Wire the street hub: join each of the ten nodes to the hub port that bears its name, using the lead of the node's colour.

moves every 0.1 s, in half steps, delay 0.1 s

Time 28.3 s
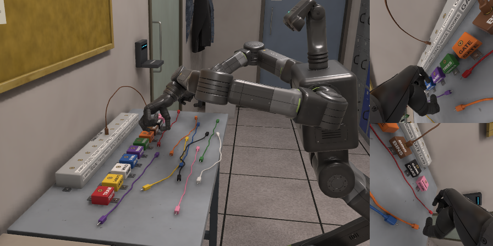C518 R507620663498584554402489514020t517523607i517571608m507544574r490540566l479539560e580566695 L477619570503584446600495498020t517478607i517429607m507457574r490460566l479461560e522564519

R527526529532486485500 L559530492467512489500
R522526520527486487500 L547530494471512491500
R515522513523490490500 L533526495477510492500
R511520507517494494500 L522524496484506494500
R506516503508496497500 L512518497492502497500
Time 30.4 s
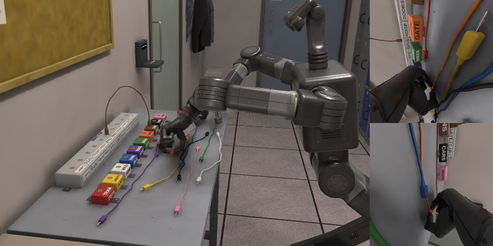C518 R514637670500567574400500500003t518532607i519557608m507544574r490540566l479539560e578572695 L489637567502566425598485488004t517469607i518444609m507457574r490460566l479461560e522572527

Rt501510494i502490493m500500498r500500498l500500498 Lt502486491i503514489m500500497r500500497l500500497
Rt503518489i504483487m500500497r500500497 Lt502480488i504520485l501500497
Rt502520488i504482486m500500497l501500497 Lt502482489m500500497r500500497
Rt503521487i504479485m500500497r500500497 Lt503480489i504522485m500500497r500500497l501499497
Rm500500497r500500497l501501497 Li504522484m500500497
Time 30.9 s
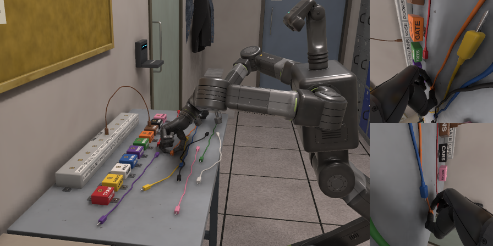C518 R514637670500567574400500500001t518533606i519556608m507544571r490540564l479539557e578572695 L489637567502566425598485488001t517466606i519443609m507457571r490460563l479461557e522572527

Rm500500497r500500497 Lt503480488m500500497r500500497l500500498
Rt502521487m500500497r500500497l500500498 Lm500500497r500499497l500500498
R502490496i505479484m500500497r500500497l500500498 L500492496
R502476496e502484498 L500478498i505522483m500500497r500499498l500499498
R501458494m500500497r500501498l500501498 L502460500
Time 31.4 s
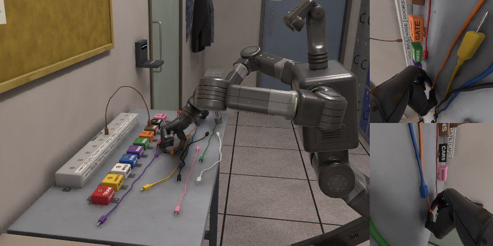C518 R514637670500567574400500500001t518534607i519556609m507544567r490540559l479540554e578572695 L489636567502566425598484488001t517466607i519444609m507457566r490459558l479460553e522572527

R501444492 L504444504
R503446492 L504446504m500499498r500499499l500499499
R503458494m500501499r499501499l500501499 L502456502e504472502
R500474496 L502474500
Lm500499500r500499499
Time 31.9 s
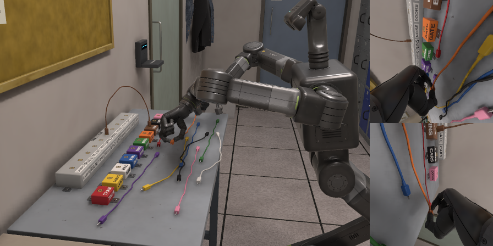C518 R514626669500567574400500500002t518534607i518556609m507544563r490541557l478541552e580567695 L489625568502566425598485488002t517466607i518444609m507456563r490458557l478459552e523564527

Rr500501499
hold
hold
R500486498494502503500 L500496498506496503500
R498472498485506507500 L498496498513490507500
R494460495477508508500 L498492498523484514500
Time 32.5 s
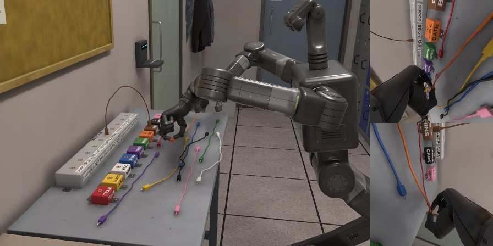C518 R514623669500569572400499501002t518534607i518556609m507545563r490542556l478541551e581566695 L489624568502568427598486490002t517466607i518444609m507455563r490457556l478459551e523564526

R487454493473510509500 L496490502528482519500
R477448490469510511500 L494488503530480519500
R469448487469510513500 L491486507530478519500
R463452484469510513500 L487484511530478519500
R460456480469512513500 L485482515528478519500
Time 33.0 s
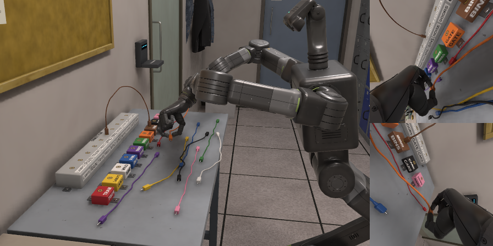C518 R508613666498585553401491511002t518534607i518556609m507545563r490542556l478541551e585564697 L487622570502584446600502506002t517466607i518444609m507455563r490457556l478459551e522565521

R454456478469512511500e485484487 L484484517528478519500
R448456473469510513500 L484482519530478519500
R442460472469510513500 L482482520530480521500
R441464470469510513500 L480480520530480521500e500500502
R437466470469510513500 L480482522530480519500e499502506
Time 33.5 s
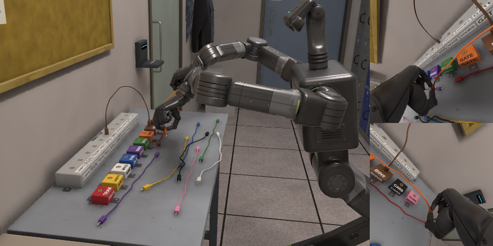C518 R493603659492596525404485526002t518534607i518556609m507545563r490542556l478541551e580561694 L482619577493596471595515528002t517466607i518444609m507455563r490457556l478459551e522566520

R435468468469510513500 L480480524530478519500e501500508
R433472465469510513500 L479482526530478519500e501504512
R431476465469510513500 L479484526530480521500e499510514
R431482465469510513500 L477486526530480521500
R429486465469512513500 L477486526530478519500
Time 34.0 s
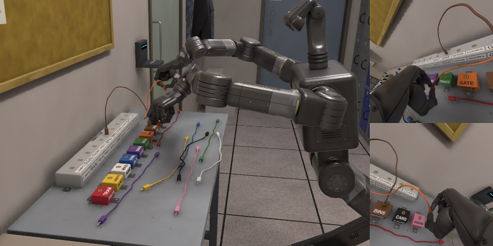C518 R477597651483599502409484537002t518534607i518556609m507545563r490542556l478541551e572561689 L476615584482598493586520548002t517466607i518444609m507455563r490457556l478459551e522566522

R431488465469512513500 L479486526530478519500t503480488i506522481
R433494467469510513500 L479490526530480519500
R435498468469510513500 L481494526530480521500
R437504468469510513500 L482494524530478521500
R439508468469512513500 L482498524530478519500
